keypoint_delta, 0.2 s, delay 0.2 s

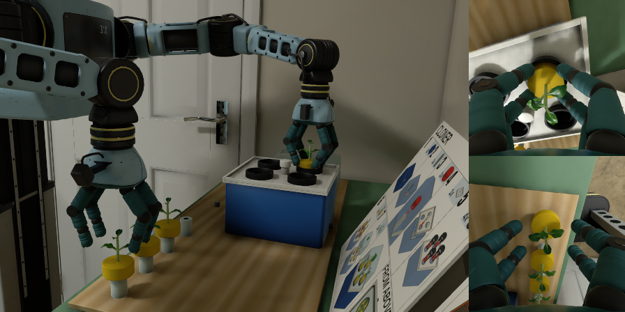R -165 256 575, 0 100 0, -98 0 21, 56, tips 19 -36 131, 19 36 131, -19 35 131, -19 -35 131. L 171 209 898, 0 100 0, 81 0 -59, 24, tips 19 19 131, 19 -22 131, -19 -23 131, -19 21 131. Base. Camera 1219, 1 22 97, 100 -3 0

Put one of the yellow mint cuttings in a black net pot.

R500534499485499504516500497t500509500i500492500m500492500r500508500 L500492500510500493492500507t500509500i500492500m500492500r500508500 B500500500
